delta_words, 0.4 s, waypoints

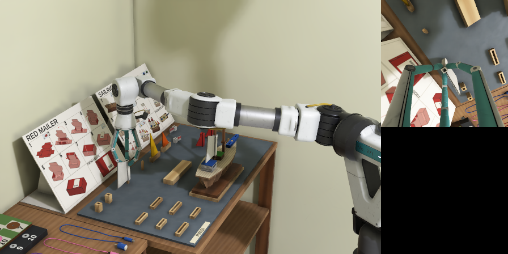R -224 1022 1944, 0 100 0, 7 0 -100, 11, tips 0 -12 198, 9 5 198, -11 7 199. Base. Camera 1118, 0 41 91, 100 -1 0

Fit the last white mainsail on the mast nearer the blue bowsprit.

R right 19 up 101 away 3 tipaway 0 close 4t500516494i479488490m523485489 B500500500
